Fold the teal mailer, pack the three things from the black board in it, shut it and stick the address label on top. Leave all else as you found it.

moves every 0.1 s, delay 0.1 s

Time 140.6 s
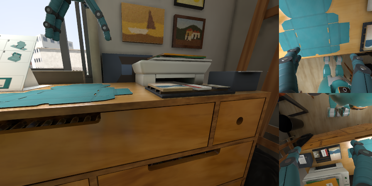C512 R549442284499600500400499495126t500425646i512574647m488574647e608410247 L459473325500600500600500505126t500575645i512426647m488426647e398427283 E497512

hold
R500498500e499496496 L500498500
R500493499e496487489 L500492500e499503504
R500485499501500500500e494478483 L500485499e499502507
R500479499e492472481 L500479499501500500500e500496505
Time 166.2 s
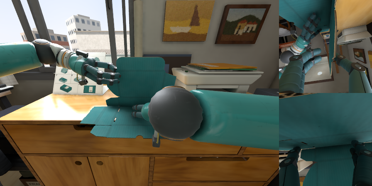C523 R512551328502556583401493507126t500424645i512575646m488574647e586519268 L482515335595531499507481598028t500527646i512481646m488483646e397508268 E500523

Ri500489504 L507478521489497499500i500504500m500505500
Rt500510503 L502493513495500497500i500504500m500505500
L500500509498501496500i500504500m500505500
L499500508499501496500i500504500m500505500
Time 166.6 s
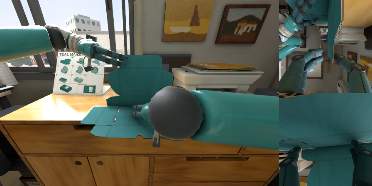C523 R512551328502556583401493507126t500424645i512575646m488574647e586519268 L485505343596529498502499600023t500527646i512486646m488488647e403500276 E500523

Rt500510504i500488505 L499501505499501498500i500504500m500505500
L499502503502501499500i500504500m500505500
L500503497517500500500i500504500
L500504492533500499500i500504500e487522481
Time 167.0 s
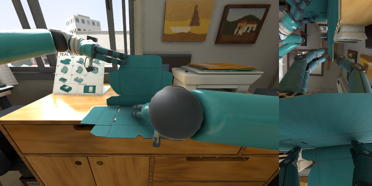C523 R512551328501556583401493507126t500425645i512575647m488574647e586519268 L485505345597526497504498600018t500527646i512490646m488494647e405500278 E500523

Ri500488504 L499505490540500498500i500504500
L499507490542500498500t500495499i500501499m500502499
L499508491542500498500t500485495i500507496m500509495
L500510493541500498500t500475490i500515492m500517491
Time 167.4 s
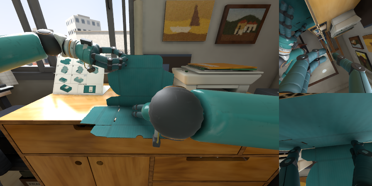C523 R512551328501556583401492507126t500425645i512574647m488574647e586519268 L485506340597521512503439580013t500525646i512494646m488496646e400514266 E500523

L500512494542500499500t500471486i500520489m500521488
L500514496541500499500i500521488m500515491
L500516499542501498500t500475487i500523487m500510494
Ri500487503 L500516500541501498500i500522488
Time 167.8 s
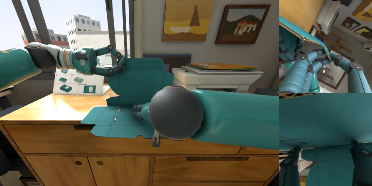C523 R512551328501556583401492507126t500425645i512574647m488574647e586519268 L485509338597510521501407536000t500519644i512496645m488508640e402523259 E500523

L500516502540500498500
L500515504539500499500i500520489m500511494
L500513505535500499500
L500511505529500499500
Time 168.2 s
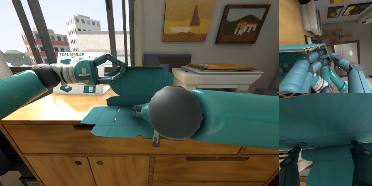C523 R512551328502556583401493507126t500425645i512575646m488574647e586519268 L485515337597493521499404471000t500519644i512498644m488508641e413533254 E500523

L500507504517500499500
Lt500475488i500518490m500512492
Ri500487505 L500502502501500500500
hold
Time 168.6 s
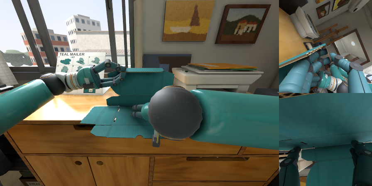C523 R512551328502556583401493507126t500425645i512574646m488574647e586519268 L485517338597487519498413451000t500519644i512499644m488508641e416534255 E500523

hold
Ri500486505
Le491495502
Le479489503
Li500517490m500513491e475485505
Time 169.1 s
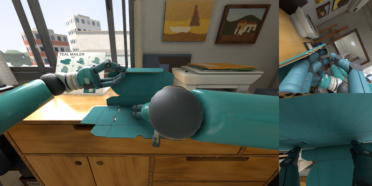C523 R512551328501556583401493507126t500425645i512574647m488574647e586519268 L485517338597488519498413451000t500519644i512499644m488508641e412532255 E500523

Le476484506
L499502502e477482506
Le479481507
Le482481507
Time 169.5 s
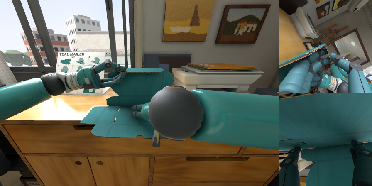C523 R512551328501556583401492507126t500425645i512574647m488574647e586519268 L485517338597487519498413451000t500519644i512499644m488508641e404526257 E500523

L499502503e484480508
L499501503496500500500t500482493i500512494m500510494e484479507
L498499502484500501500t500495498i500504498m500503498e482479504
L498498500473500501500t500501500i500499500m500499500
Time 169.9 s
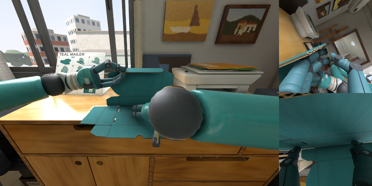C523 R512551328501556583401493507126t500425645i512574647m488574647e586519268 L485517338597489519498410456000t500519644i512499644m488508641e394515261 E500523

L495499499473499501500t500502500i500497500m500498500
Rt500509503 L491501498480500501500t500502499i500495500m500496500
L483502497489500500500t500502500i500493501m500494501
L478504495496499500500t500513500i500478502m500473504
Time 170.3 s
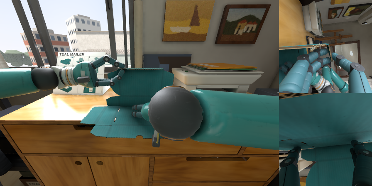C523 R512551328501556583401492507126t500425645i512574647m488574647e586519268 L482516337597497522500401488007t500525645i512496644m488505641e388509260 E500523

Ri500486504 L483506487495494503500t500524500i500470502m500467505
R501516501495500497500 L493508480492488506500t500534499i500468502m500463505
R502515502488500497500 L505508475489484508500t500529498i500477501m500471502
R502514503481500497500 L515508473488481509500t500508500m500481501
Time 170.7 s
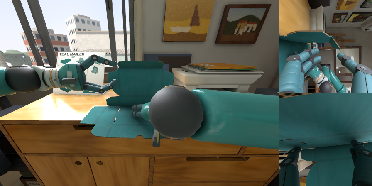C523 R512551328501558581401492507126t500424645i512574647m488574647e586518269 L477519330594506534507400498066t500552645i512467647m488472647e377503250 E500523

R502514503478500497500 L518507474487480509500t500493501i500494500
R502514503478500497500 L515509475487480509500t500487502e494449519
R502514503478500497500 L512513476487479510500t500489501e505460525
R502514503477500497500 L511521476486478511500t500493500e516480529
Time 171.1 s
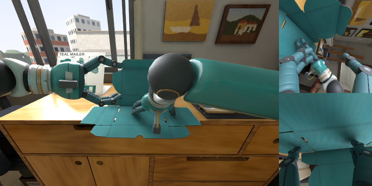C523 R512551329501578562401494509126t500425645i512575646m488574647e583514274 L484522318578526557517404521075t500550646i512458647m488458647e374484256 E500523

R502514503475499497500i500485505 L511525476485476512500
R502513503474499498500 L510528475484476513500
R502513502474499498500t500508503 L510529475483476513500
R502512502476499498500 L510529479483475513500
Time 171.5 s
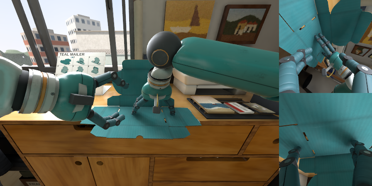C523 R513551330500595532401496510126t500426646i512575646m488574647e578508279 L488533307549552570521415548070t500545645i512458647m488458647e389489271 E500523

R501512501479499498500t500507503 L511533484483473513500
R501511499484499499500i500483506 L512535492486476512500
R501511498491499499500 L511534502491485507500
Rt500506502 L508526513496493503500
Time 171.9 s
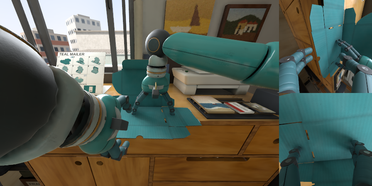C523 R513552331499600507401498510126t500426646i512575646m488574647e572505282 L492547300514573567514431571070t500545645i512458647m488458647e412502279 E500523

L504513525
Rt500505502 L502498529499499500500
Ri500483505m500499500 L501486519498498500500
Rt500504502 L500480508497496500500
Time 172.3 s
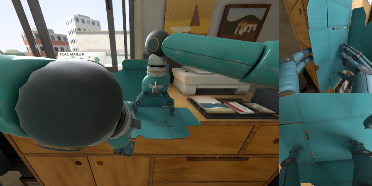C523 R513552331499600507401498510126t500426646i512575647m488574647e572505282 L493552309510575566512433574070t500545645i512458647m488458647e414501280 E500523

R501511497498499498500 L500478507497495500500
Rt500504501m500500499 L500479510496494500500
Rt500504501 L500480514496494500500i500503499m500502499
R502511496t500503501 L500484517496496500500i500505499m500504499
